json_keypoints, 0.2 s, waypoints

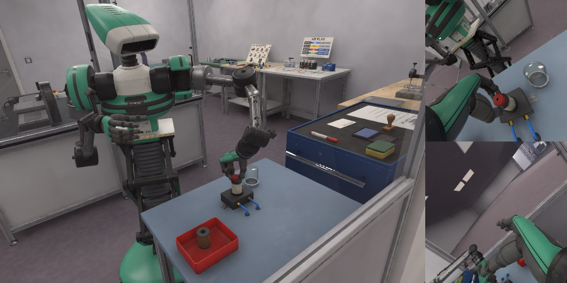R 421 37 353, 16 99 -4, 98 -15 8, 96, tips 15 -12 123, 21 106 124, 4 106 125, -13 107 122, -28 104 102. L 431 330 103, 0 -3 -100, 87 49 -1, 21, tips 15 -28 124, 24 -66 125, 6 -62 124, -10 -43 56, -22 -42 51. Base. Camera 1204 127 611, -90 15 -41, 20 98 -7
{"right": {"points": [401.9, -81.9, 357.6, 363.6, 45.5, 348.0, 477.8, 27.6, 357.8], "thumb": [14.9, -12.1, 123.1], "index": [21.1, 105.7, 124.2], "middle": [4.0, 106.3, 125.3], "ring": [-12.5, 106.7, 121.6], "little": [-28.1, 104.4, 102.2]}, "left": {"points": [430.1, 332.7, 222.8, 448.5, 339.6, 102.6, 412.7, 319.4, 103.0], "thumb": [15.2, -28.2, 124.0], "index": [23.6, -66.4, 125.5], "middle": [6.2, -62.3, 123.9], "ring": [-10.0, -42.6, 55.7], "little": [-21.9, -41.8, 51.1]}, "base": [0.0, 0.0, 0.000]}

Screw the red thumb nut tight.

{"right": {"points": [401.1, -82.2, 357.9, 362.8, 45.1, 348.3, 477.0, 27.4, 358.1], "thumb": [14.9, -12.0, 123.1]}, "left": {"points": [429.3, 331.2, 222.6, 442.0, 331.1, 102.6, 415.8, 328.1, 102.7], "thumb": [17.6, -47.2, 118.0], "index": [22.0, -54.5, 122.1], "middle": [6.2, -58.5, 122.0], "ring": [-10.2, -42.8, 55.3], "little": [-21.3, -41.0, 51.8]}, "base": [-0.1, 0.0, 0.000]}
